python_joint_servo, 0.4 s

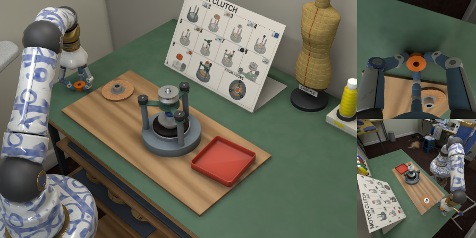R joints -35 48 15 70 -12 62 67, 480 395 816, 0 1 -100, 96 -29 0, 34, tips 0 -25 146, 22 12 146, -22 13 146. Torso joints 427. Base. Camera -227 -881 1872, 50 56 -66, 71 -70 -5
arm.servo_j([-0.604, 0.845, 0.261, 1.230, -0.215, 1.090, 1.171])
arm.gripper.move(0.034)
arm.move_thumb(0.000, -0.025, 0.146)
arm.move_index(0.022, 0.012, 0.146)
arm.move_middle(-0.022, 0.013, 0.146)
torso.move(0.427)
base.move(0.000, 0.000, 0.000)

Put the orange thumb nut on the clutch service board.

arm.gripper.move(0.044)
arm.move_thumb(0.000, -0.031, 0.146)
arm.move_index(0.026, 0.015, 0.147)
arm.move_middle(-0.026, 0.016, 0.146)
